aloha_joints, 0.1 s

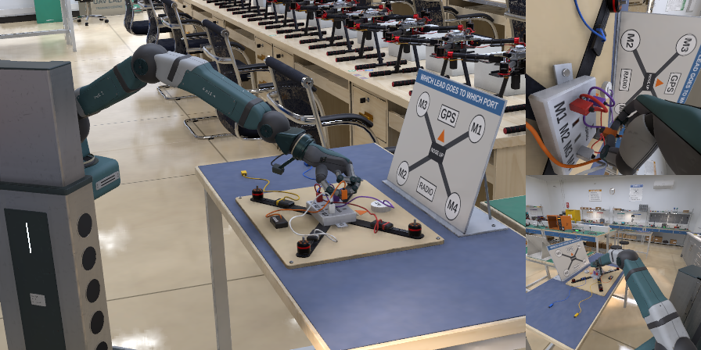R joints 94 52 67 1 -66, -24 -804 70, -59 -53 -61, 68 -74 -2, 3, tips 18 33 107, 19 57 109, 6 46 62. Torso joints 529. Base. Camera -1761 -1385 705, 87 39 -30, 39 -92 -6
[1.645, 0.912, 1.166, 0.014, -1.153, 0.03, 0.018, 0.033, 0.107, 0.019, 0.057, 0.109, 0.006, 0.046, 0.062, 0.529, 0.000, 0.000, 0.000]

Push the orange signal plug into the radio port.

[1.648, 0.915, 1.169, 0.008, -1.154, 0.00, 0.019, 0.043, 0.101, 0.020, 0.048, 0.103, 0.006, 0.046, 0.062, 0.529, 0.000, 0.000, 0.001]
